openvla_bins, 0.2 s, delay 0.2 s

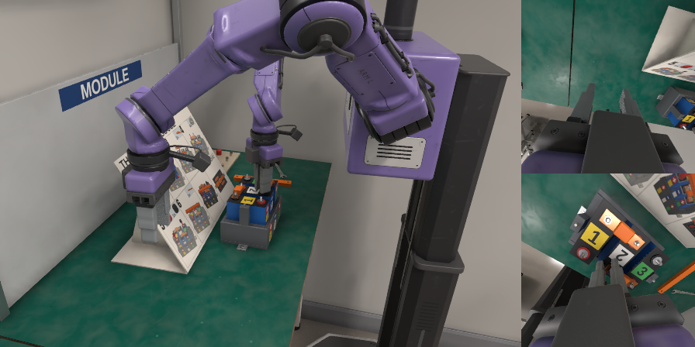R 5 32 1079, -3 90 44, -56 -38 73, 13. L -189 96 757, -3 90 44, 18 -43 89, 46. Base. Camera 1435, 3 -90 -44

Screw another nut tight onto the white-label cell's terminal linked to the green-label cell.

131 128 128 131 51 90 35 128 128 128 128 128 128 124 128 128 128
